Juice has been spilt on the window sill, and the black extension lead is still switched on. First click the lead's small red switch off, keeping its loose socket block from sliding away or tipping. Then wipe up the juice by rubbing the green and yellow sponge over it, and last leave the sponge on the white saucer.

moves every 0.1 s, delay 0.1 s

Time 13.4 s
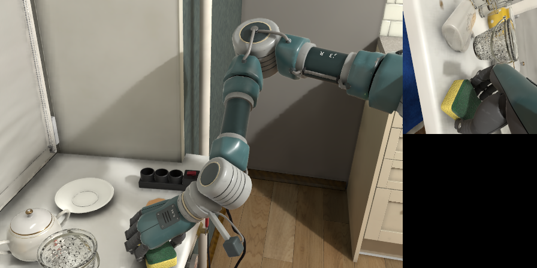C529 R475653414481588543409500459048t515514625i521576626m504576626r488575622l472577609e528574476

R502500500t500509499i500493499m500497499r500494500l500494500
Rt501517497i500490498m500495498r500493500l500494500
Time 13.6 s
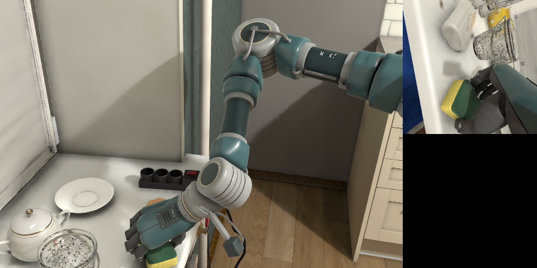C529 R475654414481588543409500459046t515514624i521574626m504575625r488574622l472575609e528574476

Rt501522496i499488497m500494498
R501499500i499489498m500494499r500495500l500497500
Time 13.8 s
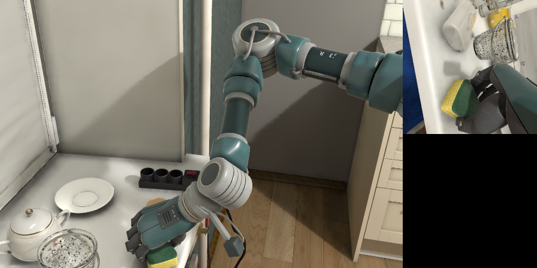C529 R475654414481588543409500459035t515522624i521570625m504572624r488570622l472571609e528574476

Rt501511498i500493499r500496500l500496500
Rt500505500i500495500r500495500
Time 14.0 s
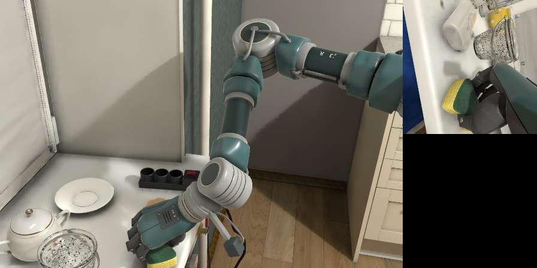C529 R475654414481588543409500459030t516525623i521568625m504570624r487568622l472569609e528574476

Rt500503500i500496500m500497500l501497500
R501497500t500501500i500497500m500498501r500496499l501498500
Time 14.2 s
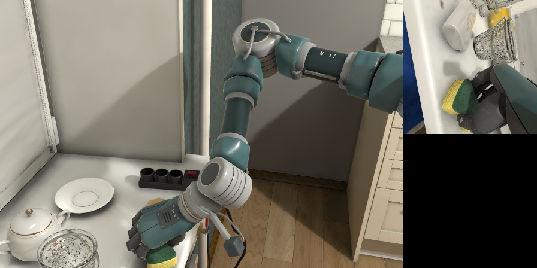C529 R475653414481588543409500459032t515522624i521569625m504570624r487566622l472567609e528574476

R502492500l500497500
R502487502500501500500t500503500r500497499
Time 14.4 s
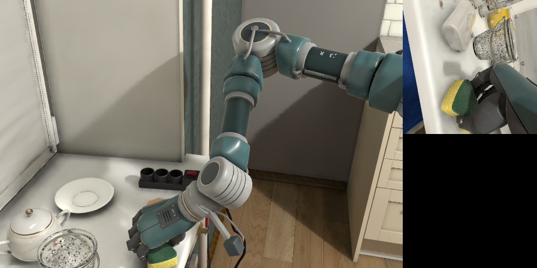C529 R475652414481588543409500459035t516520624i521569626m504570625r487565622l473566609e528573476

R502483506500503500500t499503500
R504485515500507500500
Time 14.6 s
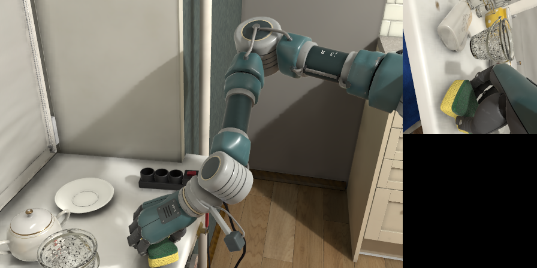C529 R476649415481588543408500461037t516518625i521569626m504569626r487565622l472564609e529573478

R507492525501511500500
R508498534501514500500i500497500
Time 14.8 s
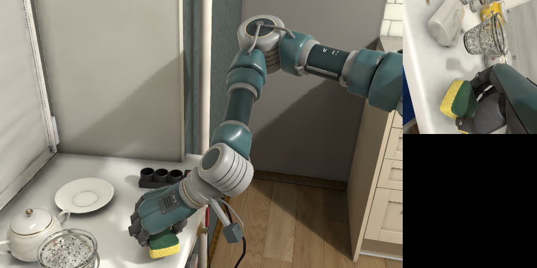C529 R477647420485588544405500468037t515517625i521569626m504569626r487564622l472564609e532573481

R509501539500516500500
R511501542500518500500t500505499
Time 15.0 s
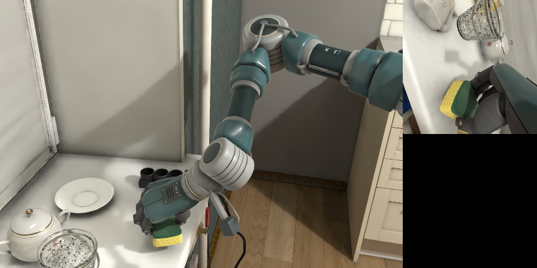C529 R479648428490588546402500479038t515517625i521570626m504569626r487564622l472564609e535574485

R511501543500518500500r500498500
R510501541501517500500
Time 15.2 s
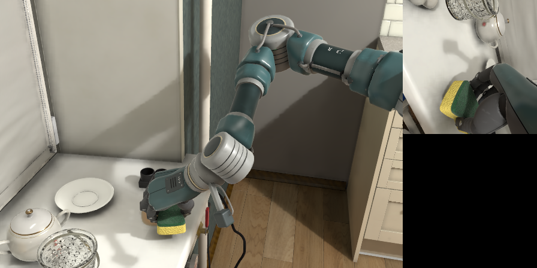C529 R481648437496589546400500492038t515517625i521570626m504569626r487564622l472564609e539575489

R509501536501515500500
R507500527501512500500
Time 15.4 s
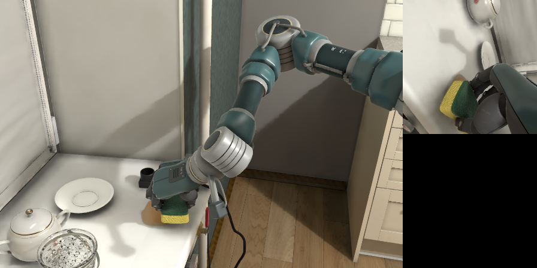C529 R483648445501588547400500503038t515517625i521570626m504569626r487564622l472564609e543576492

R505500518500508500500
R503500510500504500500
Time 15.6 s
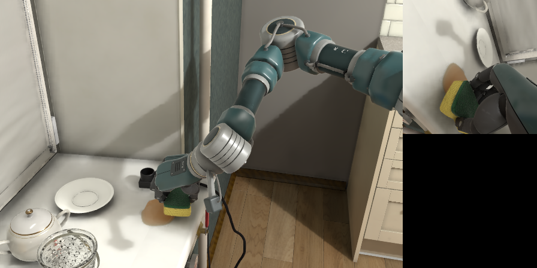C529 R484648449504588546400500509038t515517625i521570626m504569626r487564622l472564609e545577494

hold
hold
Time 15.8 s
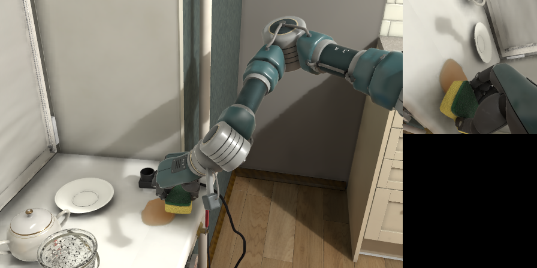C529 R484649451505589546401500510038t515517625i521570626m504569626r487564622l472564609e546577494

hold
R501504500
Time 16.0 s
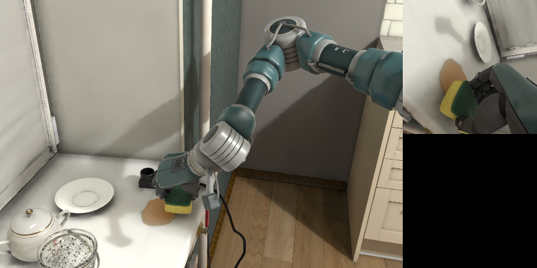C529 R484649450505588546401500510038t515517625i521570626m504569626r487564622l472564609e546577494

R501509500
R499513500
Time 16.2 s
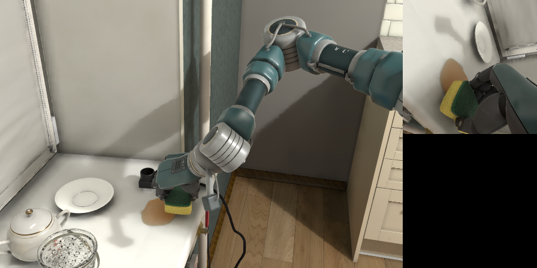C529 R484651451505588546401500510038t515517625i521570626m504569626r487564622l472564609e545577494

R496513500
R486508501
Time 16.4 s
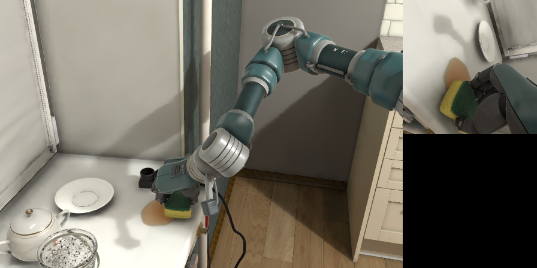C529 R483653451505588547401500510038t515517624i521569626m504569626r487564622l472564609e544577493

R477503502
R468500503t500506500
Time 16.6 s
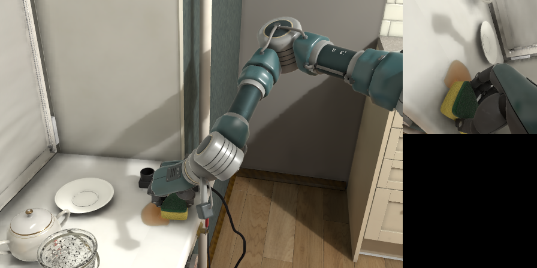C529 R479654451505588547401500510038t515516624i521569626m504569626r487564622l472564609e542577491

R464500504
R467500502
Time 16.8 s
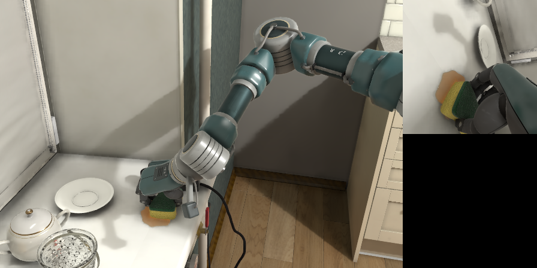C529 R471654452505588547401501510039t515515625i521568626m504569626r487564622l472564609e539576488

R475500498
R485500488500500501500
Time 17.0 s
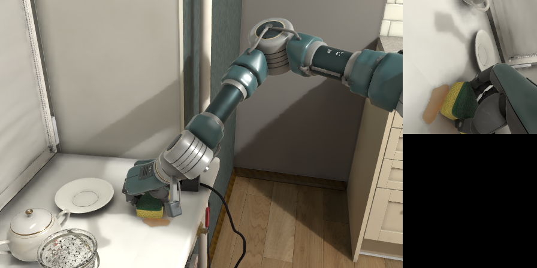C529 R465654452505588546401501510039t515515625i521568626m504569626r487564622l472564609e536576486

R495500480
R509500481
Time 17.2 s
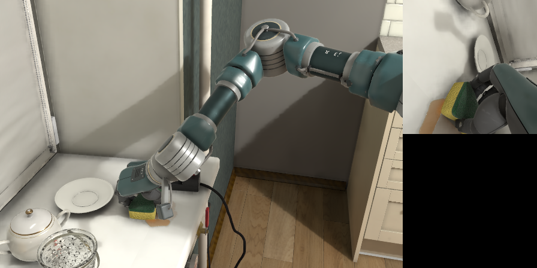C529 R463654448505588546401500511039t514515625i521568626m504569626r487564622l472564609e533576483

R521500487
R532500493
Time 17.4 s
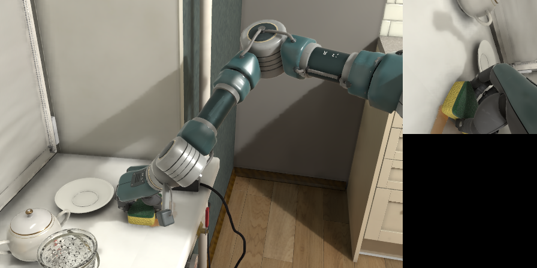C529 R467654445505588546401500510039t515516625i521569626m504569626r487564622l472564609e533576483

R538500495
R537500496
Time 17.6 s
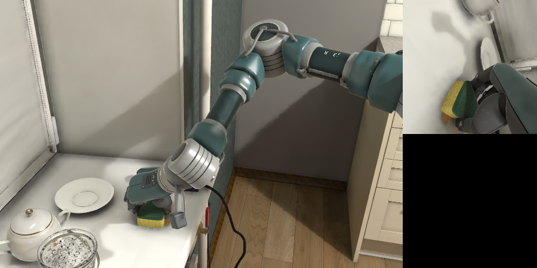C529 R474654444504588546401500510038t515516625i521569626m504569626r487564622l472564609e535576485

R531500497
R518500499
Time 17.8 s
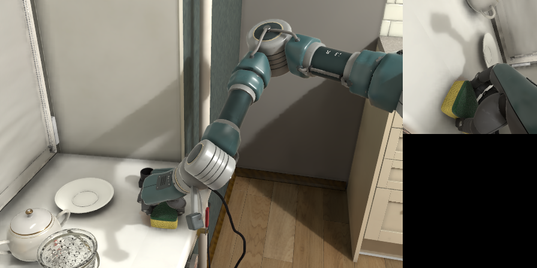C529 R480654443504588546401499510038t515516625i521569626m504569626r487564622l472564609e537577487

R504500502
R487500506
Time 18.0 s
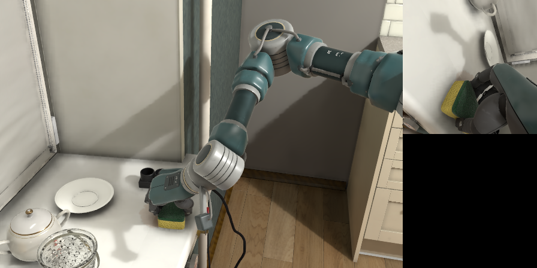C529 R481654444504588546401500510038t515516625i521569626m504569626r487564622l472564609e538577487

R475500509
R467500510
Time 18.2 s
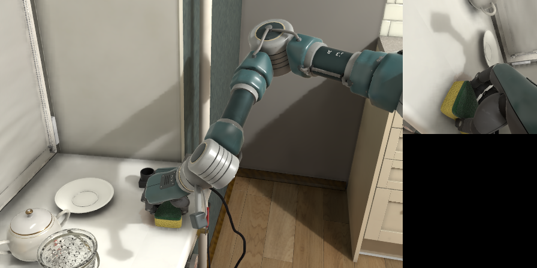C529 R476654446505588547401500511038t515516625i521569626m504569626r487564622l472564609e537577487

R466500509
R473496508
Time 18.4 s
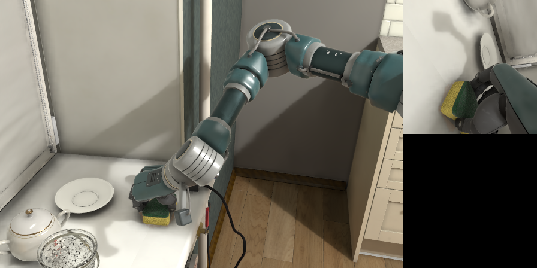C529 R468654447505588546401500511038t515516625i521568626m504569626r487564622l472564609e535577485

R482490505
R489480503
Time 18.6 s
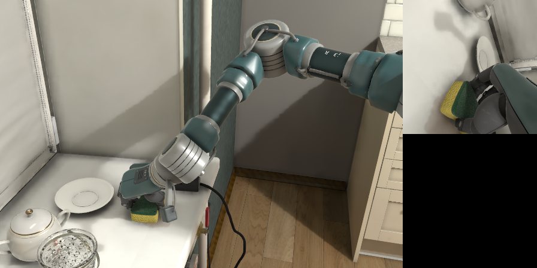C529 R464653449505588546401501511039t515516625i521569626m504569626r487564622l472564609e535576484

R490474502500498501500
R481479505500495501500
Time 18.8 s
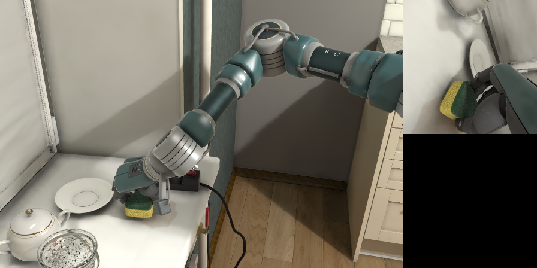C529 R462647449505588546400500510039t515516625i521569626m504569626r487564622l472564609e535576485

R468489508500492500500
R456495511500490500500e490494488
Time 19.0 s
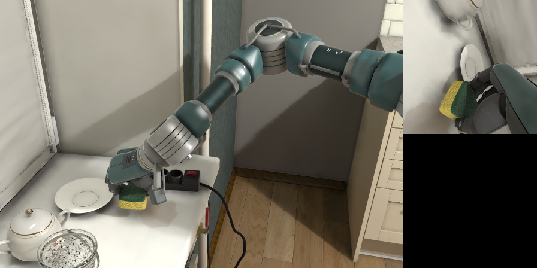C529 R455645451502588547400500504039t515516625i521569626m504569626r487564622l472564609e535575484

R451496512500488501500e487496486
R453496512500488501500
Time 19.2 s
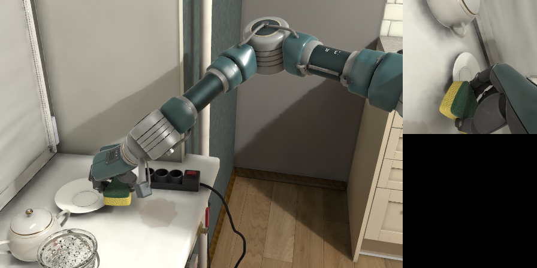C529 R445644453499588547400500496039t515516625i521569626m504569626r487564622l472564609e532574482

R460498511500490501500
R471498507500493501500
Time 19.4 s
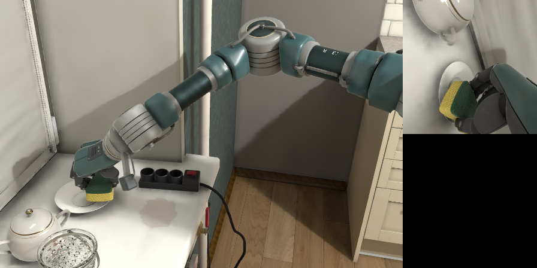C529 R436644456495588546401501489039t515516625i521569626m504569626r487564622l472564609e530574479

R482498504500495501500
R492498502
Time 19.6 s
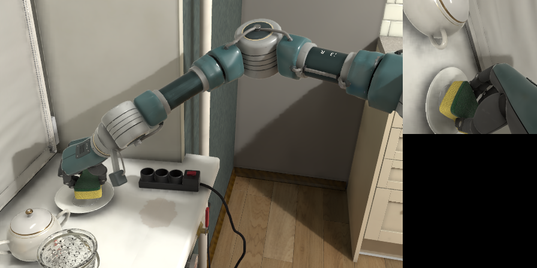C529 R431644457493588546401500485039t515516625i521569626m504569626r487564622l472564609e529574477

hold
hold
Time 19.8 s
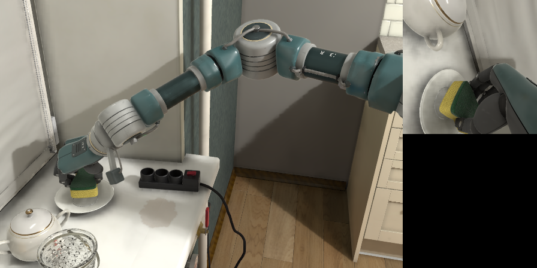C529 R430644457493588546401500485039t515516625i521569626m504569626r487564622l472564609e528574477

R502499499
hold
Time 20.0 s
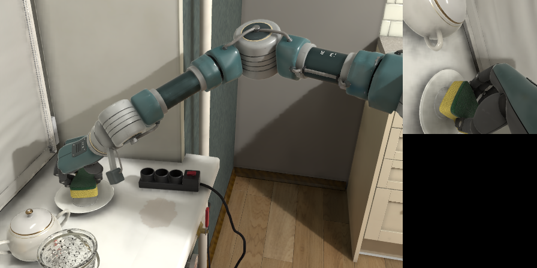C529 R430644457493588546401500485039t515516625i521569626m504569626r487564622l472564609e528574477

hold
R501503500
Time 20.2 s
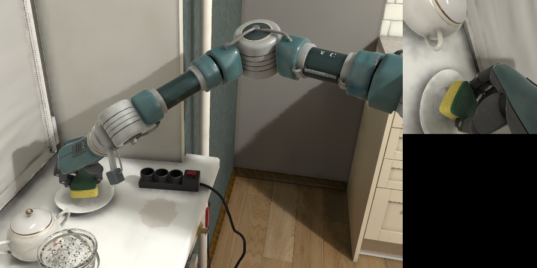C529 R430644457493588546401500485039t515516625i521569626m504569626r487564622l472564609e528574477

R501507499
R500511499
